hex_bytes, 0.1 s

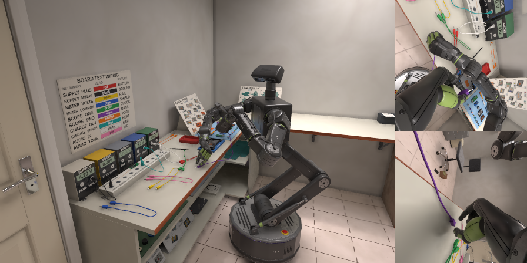R -5 636 1316, -56 68 -47, 58 -10 -81, 10, tips 15 29 124, 15 65 126, 6 43 74, -10 40 66, -22 39 60. L 119 439 1440, -4 18 98, 51 -84 18, 1, tips 16 -36 124, 16 -58 126, 7 -44 64, -10 -43 57, -22 -41 52. Base. Camera 665, -1 32 95, 100 2 0

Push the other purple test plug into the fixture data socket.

8117F8805800800800E47800800800800800800800800800800800800800800800800800800800800800FFF800800800800800800800800800800800800800800800800800800
